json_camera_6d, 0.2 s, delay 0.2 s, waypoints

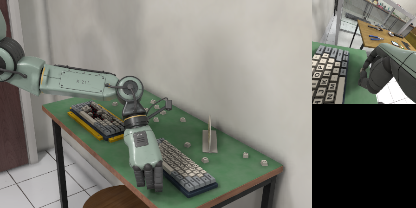R 2 217 1077, 16 89 42, 13 41 -90, 1, tips 22 41 128, 24 70 130, 8 52 82, -13 48 73. Base. Camera 650, 1 -91 -41
{"arm": {"position": [0.002, 0.217, 1.077], "rotation": [0.978, -0.199, 0.056, 0.135, 0.406, -0.904], "gripper": 0.001, "thumb": [0.022, 0.041, 0.128], "index": [0.024, 0.070, 0.130], "middle": [0.008, 0.052, 0.082], "ring": [-0.013, 0.048, 0.073]}, "base": [0.000, 0.000, 0.000]}

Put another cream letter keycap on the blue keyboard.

{"arm": {"position": [-0.038, 0.171, 1.155], "rotation": [0.967, -0.223, 0.124, 0.206, 0.398, -0.894], "gripper": 0.000, "thumb": [0.023, 0.045, 0.127], "index": [0.025, 0.068, 0.129], "middle": [0.008, 0.052, 0.080], "ring": [-0.013, 0.049, 0.071]}, "base": [0.000, 0.000, 0.000]}
